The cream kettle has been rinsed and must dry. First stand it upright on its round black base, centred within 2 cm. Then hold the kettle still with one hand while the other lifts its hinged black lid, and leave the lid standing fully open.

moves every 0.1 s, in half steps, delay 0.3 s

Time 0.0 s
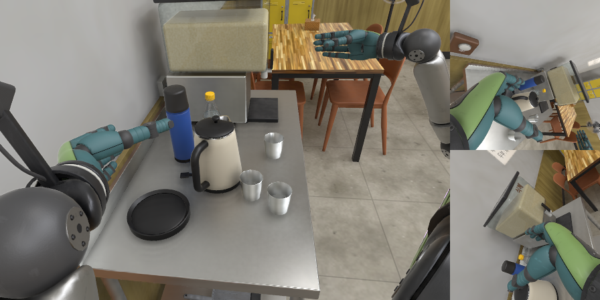C536 R557560453400505506507516598096t515488623i521606624m504606625r487607622l472604602e650625419 L462553337550512586583465456096t515512623i521394624m504394625r487393622l472396602e481603234

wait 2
Li501500500r500511501l500502501
Li502500500m501500500r500542494l502524507
Li502500500m502500500r502563467l506554496
Lr503549448l507560468
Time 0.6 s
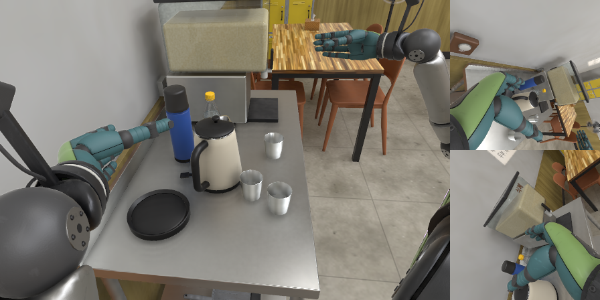C536 R557560453400505506507516598096t515488623i521606624m504606625r487607622l472604602e650625419 L462553337550512586583465456096t515512623i521394624m504394625r487394622l472396602e481603234

Lr502521458l505536455
Ll501510466
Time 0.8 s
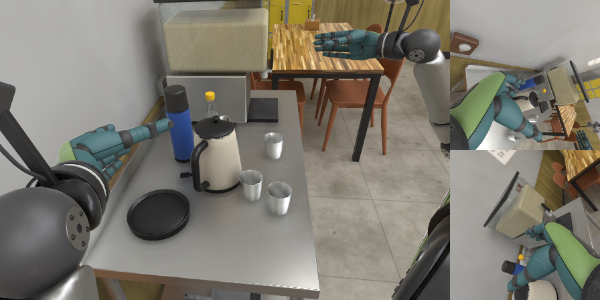C536 R557560453400505506507516598096t515488623i521606624m504606625r487607622l472604602e650625419 L462553337550512586583465456096t515512623i523395624m505394625r487425619l473413608e481603234

Ll500499485
Lr500500498l500499496
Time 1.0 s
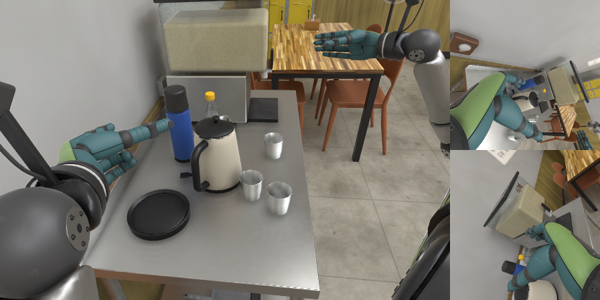C536 R557560453400505507507516598096t515488623i521606624m504606625r487607622l472604602e650625419 L462553337550512586583465456096t515512623i523395624m506394625r490460579l478460585e481603234

Rm500498500 Lr500500498l500499497
Ri498500500m500481499r500489501l500498501 Lr500500498
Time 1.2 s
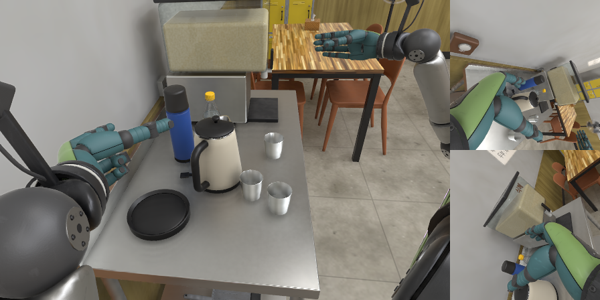C536 R557560453400505507507516598096t515488623i521606624m504606625r487607622l472604602e650625419 L462553337550512586583465456096t515512623i523394624m506394625r490461571l479462566e481603234

Ri496500500m500456485r500458494l502476507 Lr500500498
Ri495500500m502446462r502437467l506446496 Ll501500500
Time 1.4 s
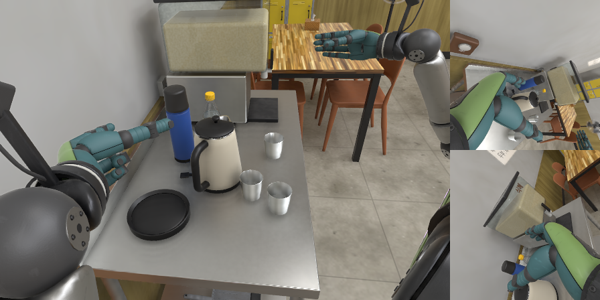C536 R557560453400505507507516598096t515488623i521606624m504606625r487607622l472604602e650625419 L462553337550512586583465456096t515512623i523394624m506394625r490461569l478461561e481603234

Rm502461457r503451448l507440468 Lr500499499
Ri498500500m502484471l505464455 Lr500499499
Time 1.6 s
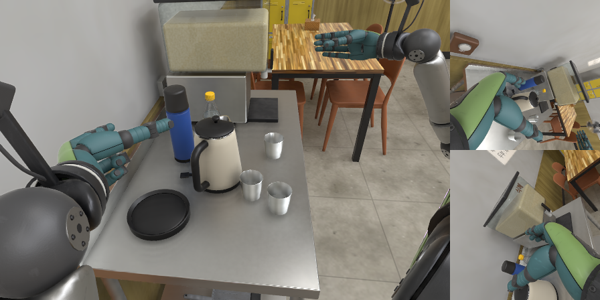C536 R557560453400505507507516598096t515488623i520606624m504592625r487598623l472602604e650625419 L462553337550512586583465456096t515512623i523394624m506394625r490461568l478461560e481603234

Rl501490466
Rm500499494l500501485
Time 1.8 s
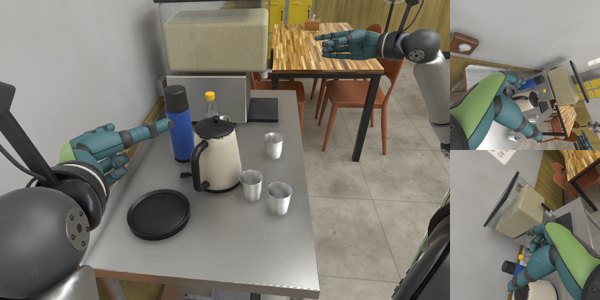C536 R557560453400505507507516598075t515488623i517605624m505552598r489548601l476560605e650625419 L462553337550512586583465456096t515512623i523394624m506394625r490461567l479461560e481603234

Rm500500495r500500498l501500496 Li500502501
Rr500501496l500501497 L500508508t500494501i500509501m500506500
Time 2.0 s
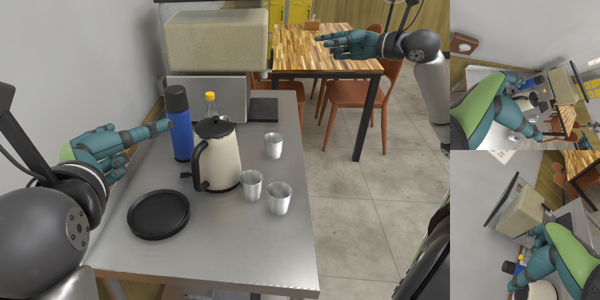C536 R557560453400505507507516598071t515488623i516605624m506544580r490539572l479537569e650625419 L462553337550512586583465456096t515512623i523394624m506394625r490460567l479461560e481603234

Rr500501496l500500499 L501522519501498502500t500489501i500514501m500512500
Rl500501499 L500540535502496507500t500488501i501512500m500512500
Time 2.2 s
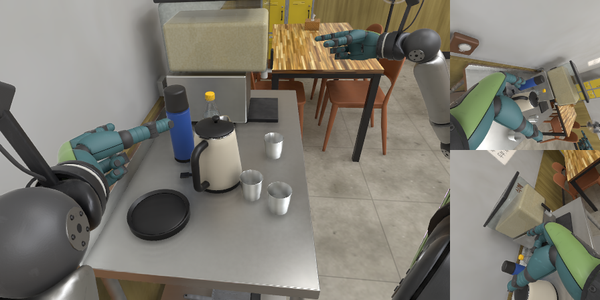C536 R557560453400505507507516598072t515488623i515605624m506543577r490539570l479538562e650625419 L462553337550512586583465456096t515512623i523395624m506394625r490460566l479461560e481603234

L502556551504494509500t500488500i501510500m500512500
L501566561505494510500t500488500i500509500m500512500
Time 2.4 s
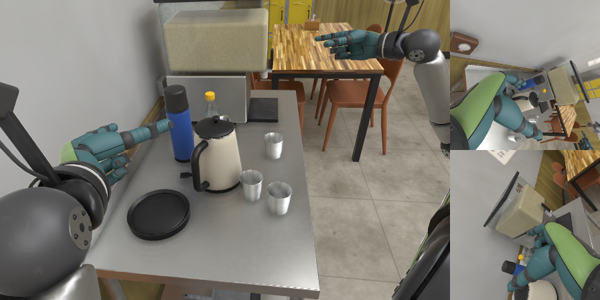C536 R557560453400505507507516598072t515488623i515606624m506544575r490539569l479538561e650625419 L462553338550512586583465456096t515511623i523398625m506395625r490460566l479461560e481603234

L502572565505494510500t500494500i500504500m500506500
L502576567505492510500t500495500i500503500m500505500
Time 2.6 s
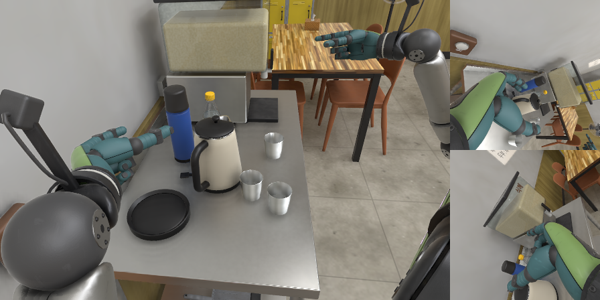C536 R557560453400505507507516598072t515488623i515606624m506544574r490540566l479539560e650625419 L462559343548513587585468458077t515500624i524410626m506406625r490460566l479461560e482605234

L501576569505492512500t500495500i500502500m500502500r500500499
L501576569505492512500t501484499i499508500m500507499r500500497l500500498
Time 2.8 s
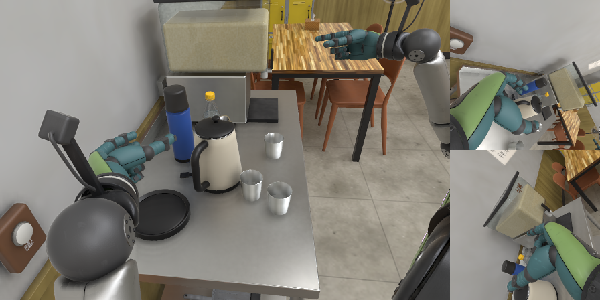C536 R557560453400505507507516598072t515488623i515606624m506544574r490540566l479539560e650625419 L462567350546513588587472459063t515493624i524416626m506414625r490460566l479461560e483608235

L501576569505492510500t500497500i500501500m500502500r500500499l500500499
L501576569507492510500t500503500r500500501l500500501
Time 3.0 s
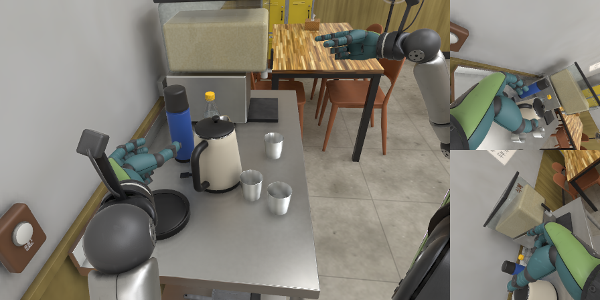C536 R557560453400505507507516598072t515488623i515606624m506544574r490540566l479539560e650625419 L462576358543513589589477461060t515491624i524416626m506416625r490460566l479461560e484612237

L501576569505492512500l500500501
L502576567505492512500
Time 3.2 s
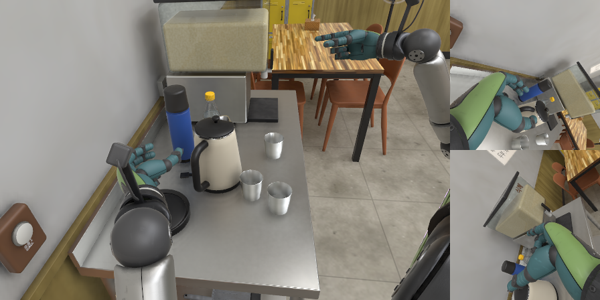C536 R557560453400505507507516598072t515488623i515606624m506544574r490540566l479539560e650625419 L462584366540513591591481463047t516482624i523421626m506419625r490460565l479461559e485616241

L502576567505492512500
L503578570505492510500t500501500
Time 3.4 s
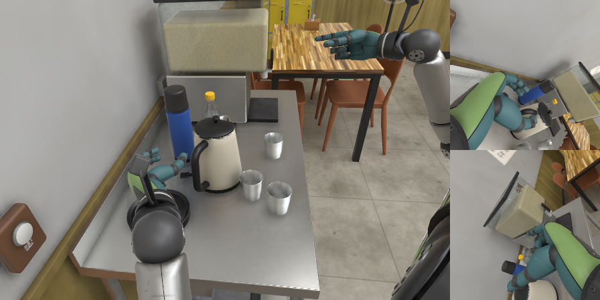C536 R557560453400505507507516598072t515488623i515606624m506544574r490540566l479539560e650625419 L462592373537512592593486465053t515486624i524419626m506419625r490460566l479461559e487624247

L503576570504492509500
L506574566504494507500
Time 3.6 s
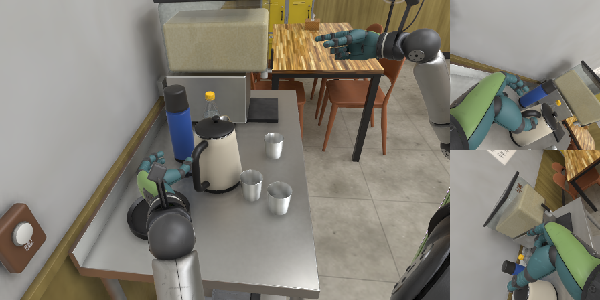C536 R557560453400505507507516598072t515488623i515606624m506544574r490540566l479539560e650625419 L462601381534512593594491467055t515488624i524418626m506418625r490460566l479461560e491631254

L506570558503496505500
L509564550501496504500
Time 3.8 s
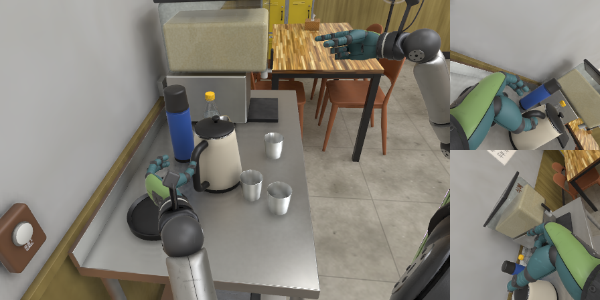C536 R557560453400505507507516598072t515488623i515606624m506544574r490540566l479539560e650625419 L463607387532511594595494469055t515488624i524418626m506418625r490460566l479461560e497638261

L507550541
L506538531
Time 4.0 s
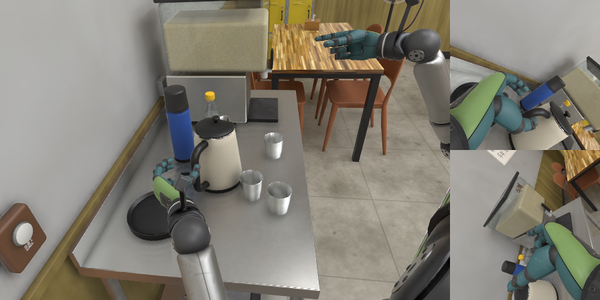C536 R557560453400505507507516598072t515488623i515606624m506544574r490540566l479539560e650625419 L464618396529510595596498471055t515489624i524418626m506418625r490460566l479461560e502643268

L504528522
L502518513
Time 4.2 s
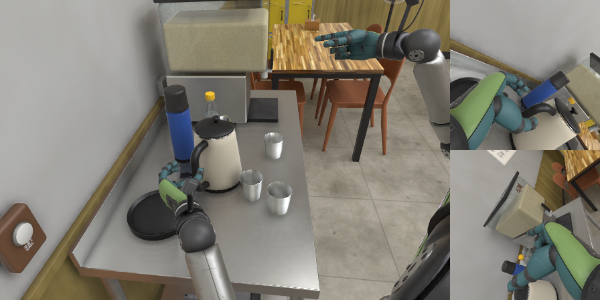C536 R557560453400505507507516598072t515488623i515606624m506544574r490540566l479539560e650625419 L464623400528511595596500472055t515489624i524418626m506418625r490460566l479461560e505646273

hold
hold
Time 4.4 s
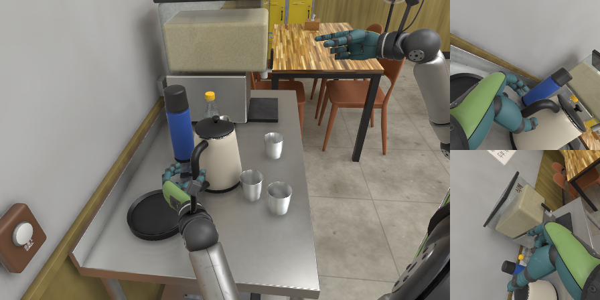C536 R557560453400505507507516598072t515488623i515606624m506544574r490540566l479539560e650625419 L465628404528511596596500472055t515489624i524418626m506418625r490460566l479461560e507647276

hold
L500500500
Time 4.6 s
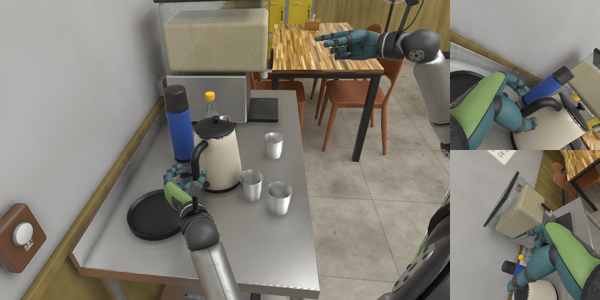C536 R557560453400505507507516598072t515488623i515606624m506544574r490540566l479539560e650625419 L465629405528511596596500472055t515489624i524418626m506418625r490460566l479461560e508647277

L503500503t500496500i500503500m500503500
L508502517t500495500i500505500m500505500
L512504532t500495500i500505500m500505500
L515506544500498500500t500496500i500505500m501505500
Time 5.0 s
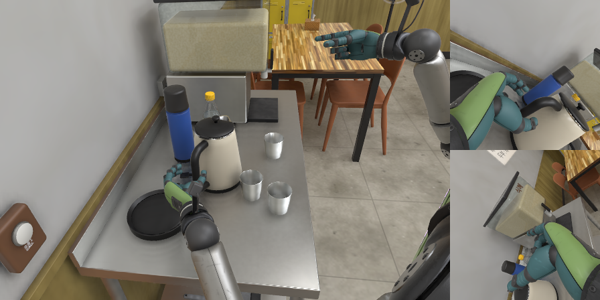C536 R557560453400505507507516598072t515488623i515606624m506544574r490540566l479539560e650625419 L465629405527511596596500472055t515489624i524418626m506418625r490460566l479461560e508647278

L516506546t500496500i500506500m501505500
L512504539t500496500i500506500m500505500
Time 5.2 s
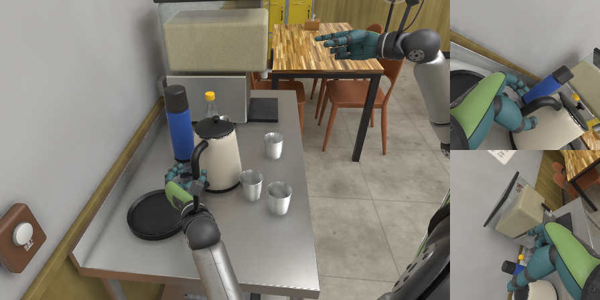C536 R557560453400505507507516598072t515488623i515606624m506544574r490540566l479539560e650625419 L466630407527511596596500472050t515486624i524421626m506421625r490460566l479461560e509648279

L507502527t500496500i500506500m500505500
L504502514t500496500i500506500m500505500
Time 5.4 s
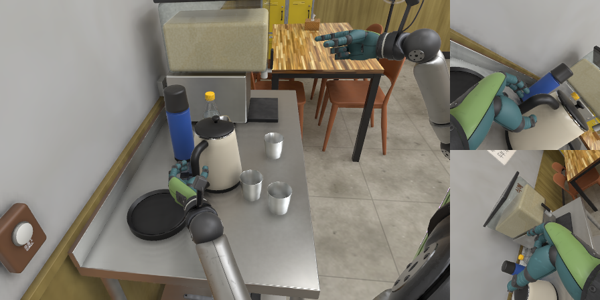C536 R556560453400505507507516598072t515488623i515606624m506544574r490540566l479539560e650625419 L468630411527511596596500473044t515483624i524424626m506424625r490460566l479461560e511649284

Lt500496500i500506500m500505500
Lt500496500i500506500m500505500
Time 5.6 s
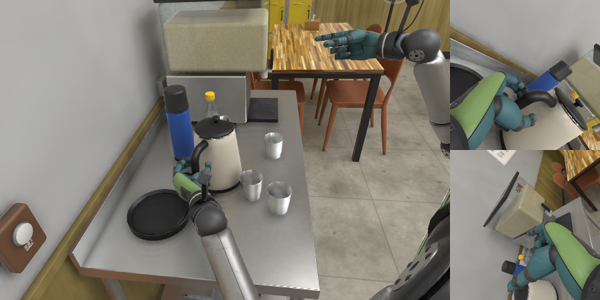C536 R557560453400505507507516598072t515488623i515606624m506544574r490540566l479539560e650625419 L469631416527511596596500473038t515481624i524428626m507428625r490460566l479461560e513649289

Lt499496500i500506500m500505500
Lt499495500i500506500m500505500
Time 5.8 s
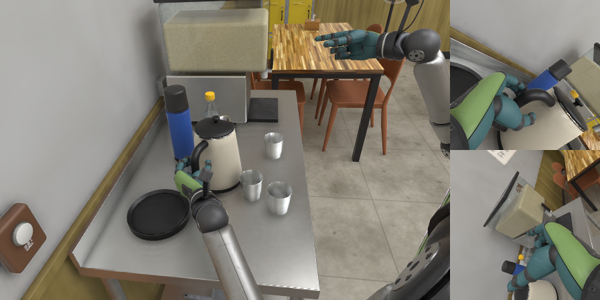C536 R557560453400505507507516598072t515488623i515606624m506544574r490540566l479539560e650625419 L470631418527511596596500473032t515479624i524432626m506431625r490460566l479461560e514649291

Lt500495500i500506500m500505500
Lt500495500i500507500m500505500
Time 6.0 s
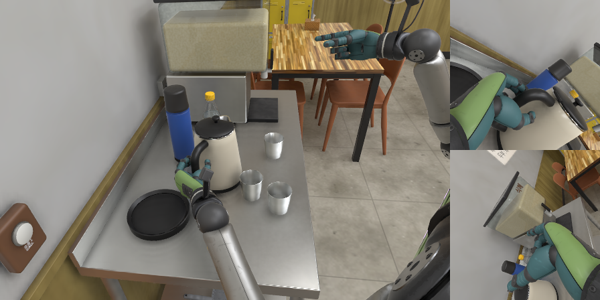C536 R557560453400505507507516598072t515488623i515606624m506544574r490540566l479539560e650625419 L470631418527511596596500473028t516477624i524435626m506433625r490460566l479461560e514649291

Lt500495500i500503500m500505500
Lt500495500i499501499m500505500
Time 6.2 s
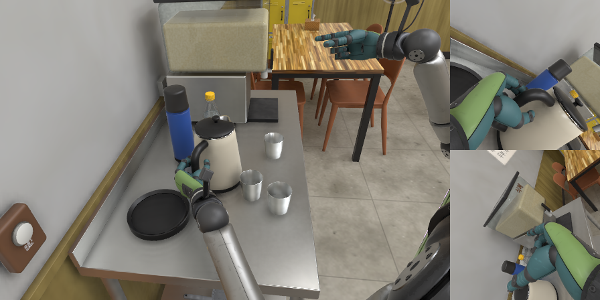C536 R557560453400505507507516598072t515488623i515606624m506544574r490540566l479539560e650625419 L470631418527511596596500473020t515474624i524439626m506437625r490460566l479461560e514649291

Lt500495500m500506500
Lt500495500m500506500
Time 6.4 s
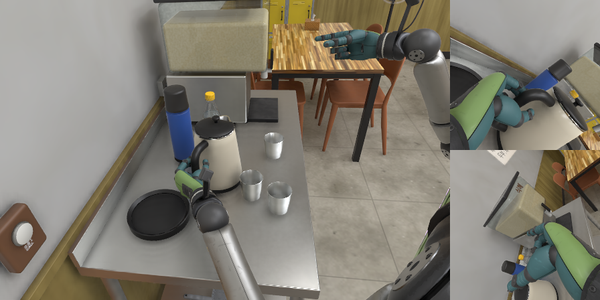C536 R557560453400505506507516598072t515488623i515606624m506544574r490540566l479539560e650625419 L470631418527511596596500473014t515470624i524441626m506440625r490460566l479461560e514649291

Lt500495500
Lt500495500
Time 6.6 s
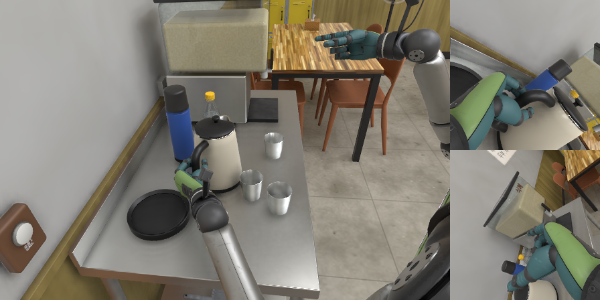C536 R557560453400505506507516598072t515488623i515606624m506544574r490540566l479539560e650625419 L470631418527511596596500473009t515467624i524443626m506444626r490460566l479461560e514649291

Lt500495500
Lt501491496i500505498m499505497r500500499
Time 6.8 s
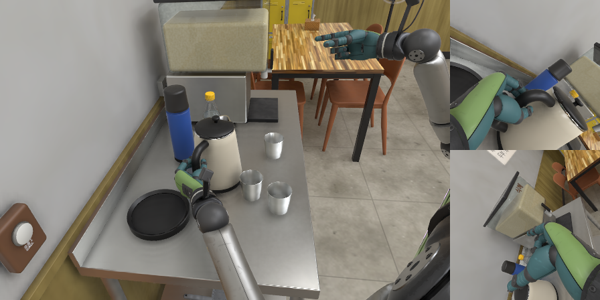C536 R557560453400505507507516598072t515488623i515606624m506544574r490540566l479539560e650625419 L470631418527511596596500473004t515464625i523443625m506448626r490460566l479461560e514649291

L498500499t503476489i498512495m499512493r500500497l500500498
Lt505466480i496518492m498517489l501500497
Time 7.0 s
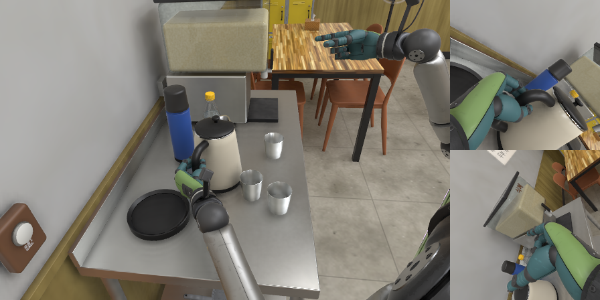C536 R557560453400505507507516598072t515488623i515606624m506544574r490540566l479539560e650625419 L470631418527511596596500473001t515462625i523442625m506449626r490460566l479461560e514649291

Lt504467481i496517492m500516490r500500497
L499500498502500501500t505470483r500500497l501499497
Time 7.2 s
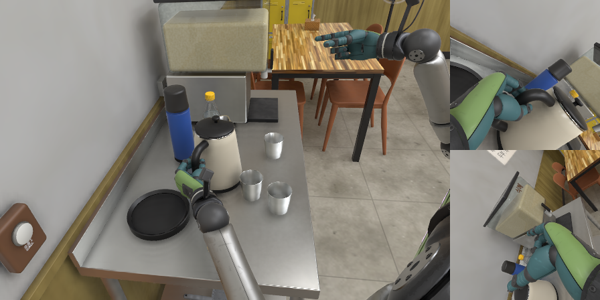C536 R557560453400505507507516598072t515488623i515606624m506544574r490540566l479539560e650625419 L470631418527511596596500473000t515459624i524444625m506451625r490460566l479461559e514650291

L499496498507500498500t504471483i501518492
L499492498514500496500r500500497l500500498
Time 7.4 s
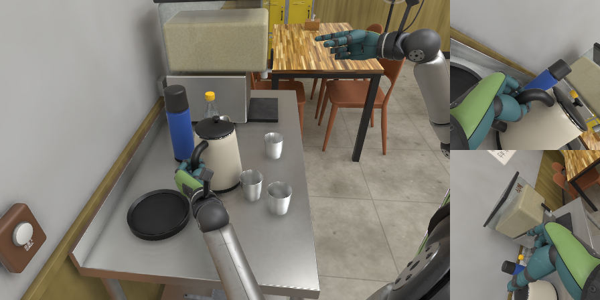C536 R557560453400505507507516598072t515488623i515606624m506544574r490540566l479539560e650625419 L470631418527511596596500473000t515455622i520446624m504453623r490460563l479461557e514649291

L499486498521500493500r500499497l500500498
L500474500524500495500t502470483i497516493l500500498
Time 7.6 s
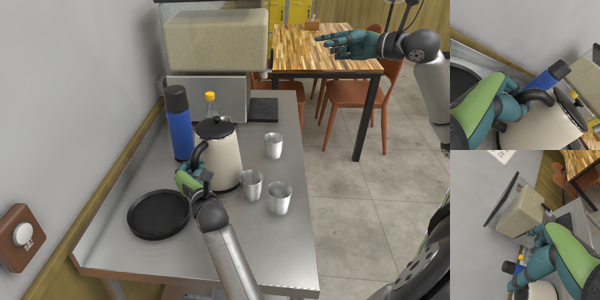C536 R557560453400505507507516598072t515488623i515606624m506544574r490540566l479539560e650625419 L470631418527510596596501473000t515455622i517446624m505453623r490460562l479460555e514649291

L502456501520500495500i497514494m499512493r500499498l500499498
L502446501514500496500
